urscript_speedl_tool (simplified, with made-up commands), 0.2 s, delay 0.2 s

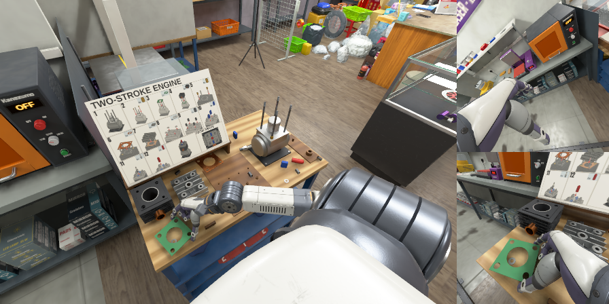R -152 669 284, -39 81 -43, -74 0 67, 62, tips 15 -6 124, 15 98 125, 6 43 74, -10 40 66, -21 39 59. L -575 169 -157, 0 100 0, 70 0 -72, 96, tips 15 12 123, 21 -106 124, 4 -106 125, -13 -107 122, -28 -104 102. Base. Head -44 47. Camera 685, 0 73 68, 100 0 0

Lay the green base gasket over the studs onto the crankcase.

right: speedl(in_tool([0.000, 0.000, 0.000, 0.00, 0.00, 0.00]), a=5)
right: rq_move(135)
right: set_thumb([0.005, 0.084, 0.008])
right: set_index([0.005, -0.076, 0.005])
right: set_middle([0.000, -0.004, -0.012])
right: set_ring([0.000, 0.000, -0.015])
right: set_little([-0.001, 0.000, -0.010])
left: speedl(in_tool([0.000, 0.000, 0.000, 0.00, 0.00, 0.00]), a=5)
left: rq_move(0)
left: set_thumb([0.000, 0.000, 0.000])
left: set_index([0.000, 0.000, 0.000])
left: set_middle([0.000, 0.000, 0.000])
left: set_ring([0.000, 0.000, 0.000])
left: set_little([0.000, 0.000, 0.000])
set_base([0.000, 0.000, 0.00])
set_head([0.00, 0.00])
